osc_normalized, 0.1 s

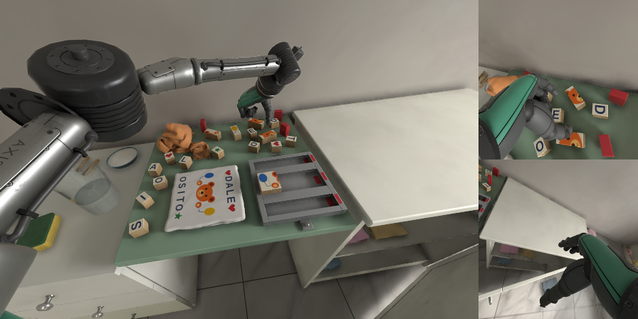R 353 -408 311, 0 0 -100, 100 0 0, 96, tips 15 -12 123, 21 106 124, 4 106 125, -13 107 122, -28 104 102. L 718 111 67, 19 -9 -98, -40 -91 1, 44, tips 15 -6 124, 15 -87 125, 7 -44 74, -10 -41 66, -21 -39 59. Base. Head 15 28. Camera 212 23 376, 68 22 -70, 24 -97 -7

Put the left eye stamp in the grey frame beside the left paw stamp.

[0.000, 0.000, 0.000, 0.000, 0.000, 0.000, -1.00, 0.000, 0.000, 0.000, 0.000, 0.000, 0.000, 0.000, 0.000, 0.000, 0.000, 0.000, 0.000, 0.000, 0.000, 0.000, 0.063, 0.022, -0.032, -0.019, -0.050, 0.058, 0.08, 0.000, 0.000, 0.000, 0.000, 0.000, 0.000, 0.000, 0.000, 0.000, 0.000, 0.000, 0.000, 0.000, 0.000, 0.000, 0.000, 0.000, 0.000, 0.000, 0.000]
